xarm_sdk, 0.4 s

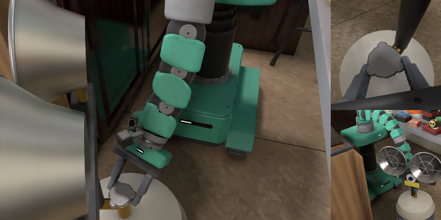R 760 -80 461, 59 -27 -76, -28 -95 12, 54. Camera 1084 93 1067, -69 -18 -71, -26 97 1
arm.set_servo_cartesian([759.9, -79.9, 460.7, 171.1, -39.3, -10.9])
arm.set_gripper_position(420)

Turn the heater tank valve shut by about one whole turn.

arm.set_servo_cartesian([764.0, -78.5, 463.9, 171.4, -39.9, -30.1])
arm.set_gripper_position(338)
